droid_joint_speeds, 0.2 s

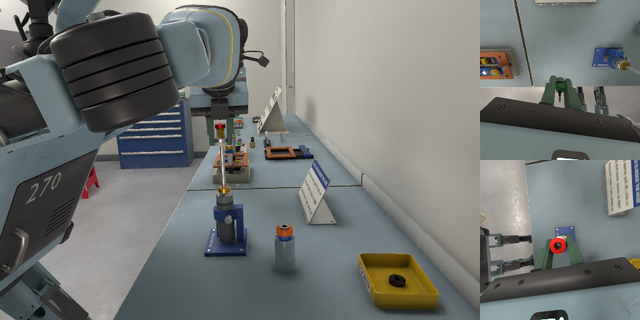R joints 132 12 -84 97 -69 72 -14, 422 100 247, -8 44 -90, 98 18 0, 26. L joints 146 64 -91 113 111 -107 42, 426 325 275, -1 0 -100, -18 -98 0, 16. Torso joints 378. Base. Camera 543 -631 386, -11 96 -25, 99 10 -4

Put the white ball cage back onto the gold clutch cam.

[-0.04, 0.02, -0.03, 0.03, -0.04, -0.03, 0.00, 1.00, 0.00, 0.00, 0.00, 0.00, 0.00, 0.00, 0.00, 1.00, 0.000, 0.000, 0.000, 0.00]
